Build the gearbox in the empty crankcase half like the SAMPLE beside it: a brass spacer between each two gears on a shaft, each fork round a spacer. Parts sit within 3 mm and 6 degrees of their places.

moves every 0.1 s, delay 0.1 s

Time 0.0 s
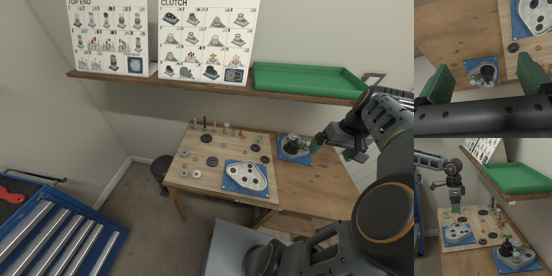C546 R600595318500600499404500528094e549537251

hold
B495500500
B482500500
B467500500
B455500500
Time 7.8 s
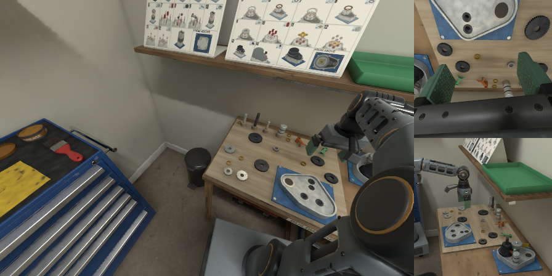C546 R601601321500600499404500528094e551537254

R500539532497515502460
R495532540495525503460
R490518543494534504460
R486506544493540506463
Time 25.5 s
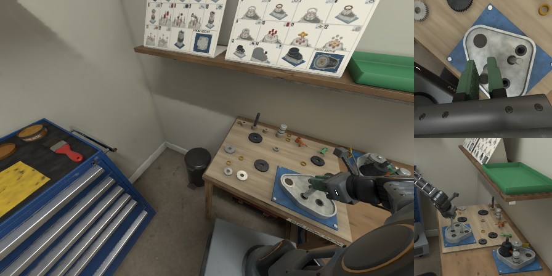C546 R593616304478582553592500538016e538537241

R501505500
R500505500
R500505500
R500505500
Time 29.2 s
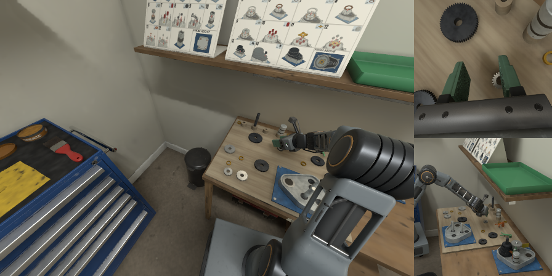C546 R591636370468571563589500545045e569550281

hold
hold
R511503501
R523506502
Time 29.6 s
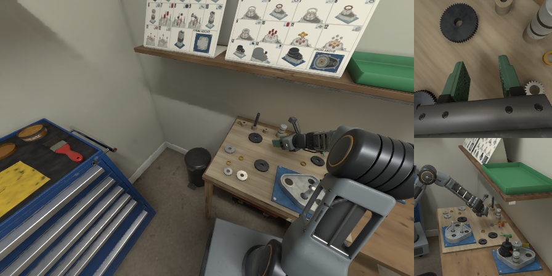C546 R591636371468571563589500545045e569550281

R530505502
R530503502
R525502501
R516501501
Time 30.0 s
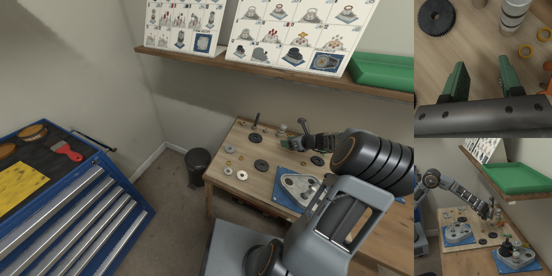C546 R604638371468571563589500545045e575555284

R508500501
hold
hold
hold
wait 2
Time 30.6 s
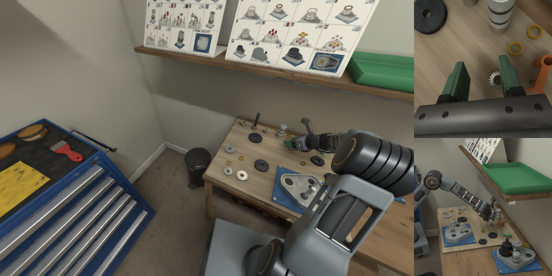C546 R607638371468571563589500545045e577557285

R501500500498496499500
R502501500497492498500
R504502501496488497500
R505502500494485496500
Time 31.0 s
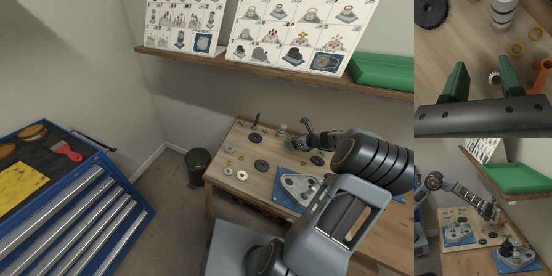C546 R608639372465573558585500552045e578558286

R505502500494485495500
R505503500495485495500
R505507500495486496500
R504511500496489496500
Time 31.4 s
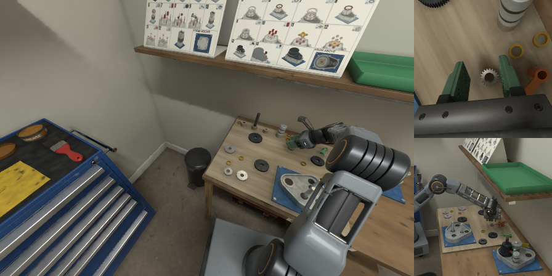C546 R610640371458580542571500571045e582563290

R502513500498493497500
R501513500499496499500
R500509500
R500503500
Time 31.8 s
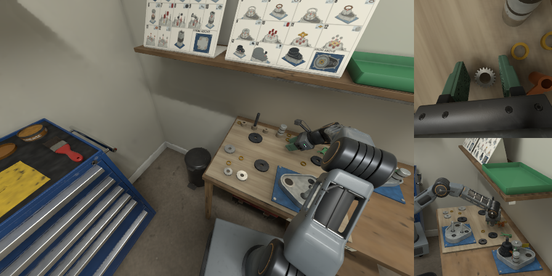C546 R611646371457583535563500577045e584568293

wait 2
R500500500500500500460
R500500500500500500460
R500500500500500500460
hold
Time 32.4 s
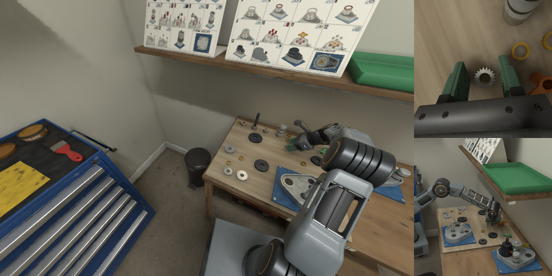C546 R611646371457583535563500577045e584569294

R500499500500500500460
hold
hold
hold
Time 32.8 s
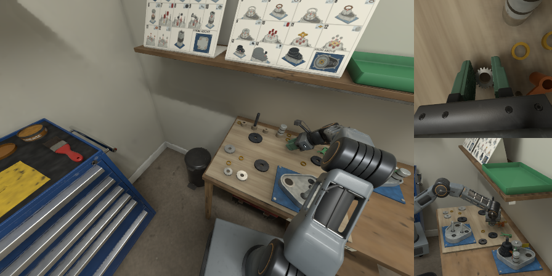C546 R611646371457583535563500577026e584569294

R499494497500501500500
R498482493
R495474481500503500500
R491475465500505500500
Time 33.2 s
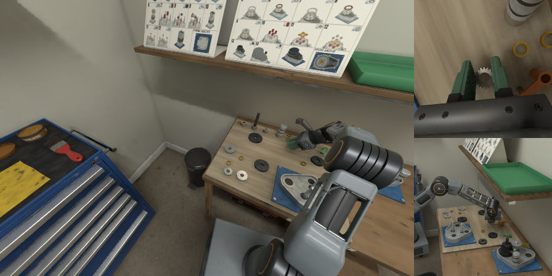C546 R610641369457583536564500576026e583566292

R489475455500506500500
R488476453500507500500
R488477453499507500500
R487476452499506501500
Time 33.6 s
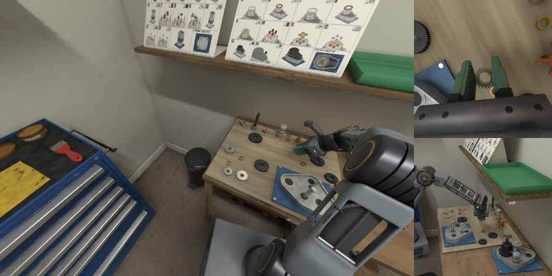C546 R605630350462583541572499569026e574550277

R488475453499506501500
R488475453499507500500
R487478452499507500500
R487484450500507500500
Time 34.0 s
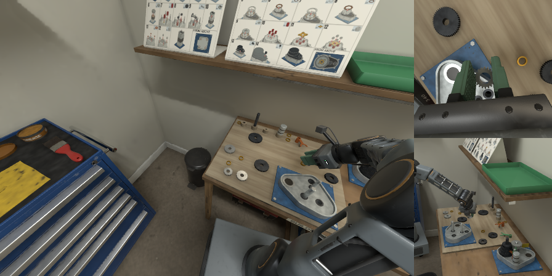C546 R600619329466583544579500561026e561540259

R488492451500507500500
R489501456499506500500
R491506465499505501500
R494507476499503501500
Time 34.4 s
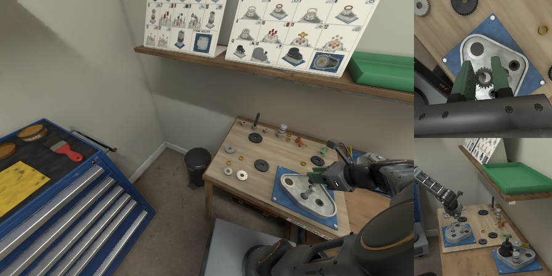C546 R594616309471583548585499553026e546536245

R497505486
R499502495500501500500
hold
R500500500
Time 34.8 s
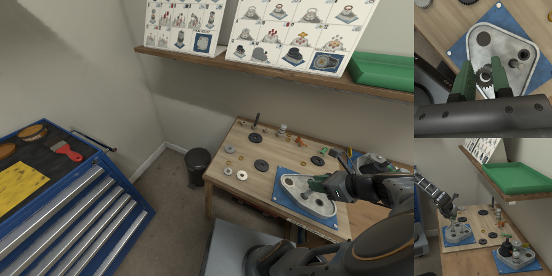C546 R593618304472583548586500550026e542537243

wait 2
R501501500
R501503500
R501507500
R500510500
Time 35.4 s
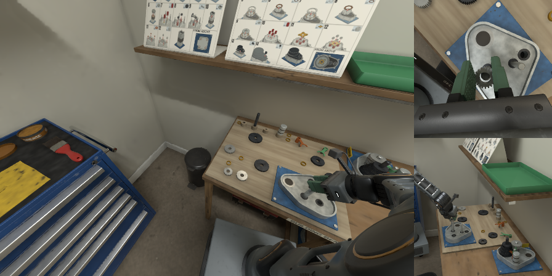C546 R593619304472583548586500551026e542536243

R500517500
R500524500
R501529500
R500531500
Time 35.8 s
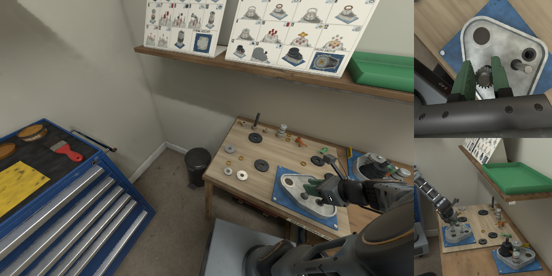C546 R593628304471583548586500551026e546536245

R500525499
R500516499
R500507500
R500502500
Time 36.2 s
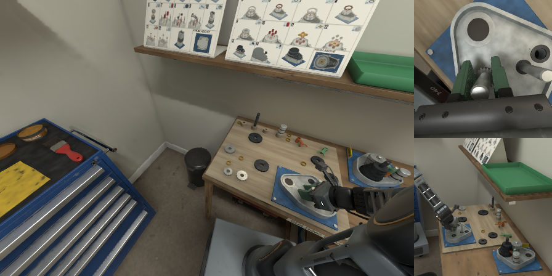C546 R593637304471583549586500550026e553537249

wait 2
R500500500500500500517
hold
R500499500
R500497500
R499487501
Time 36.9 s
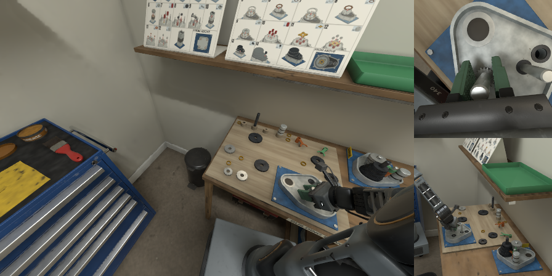C546 R593637303472583548586500550032e553537249

R496477504
R488467511501499501500
R479464519503499502500
R471473526503500502500
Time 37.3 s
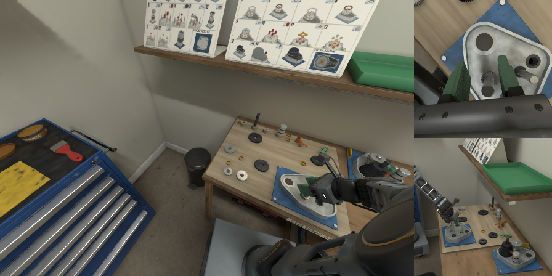C546 R589626307471582549586500551043e546537245

R466486532503500502500
R464500535504499502500
R464509534504499503500
R464514534503500503500
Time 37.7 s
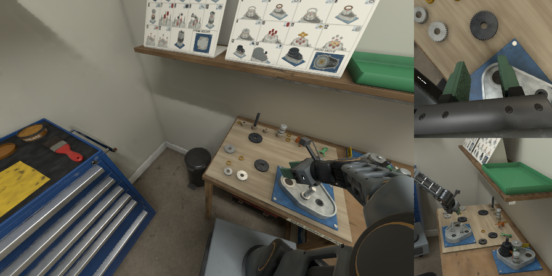C546 R575621321468579553586500552043e541537241

R465515534503500502500
R464516534504500502500
R465515533504500502500
R464516534503500502500
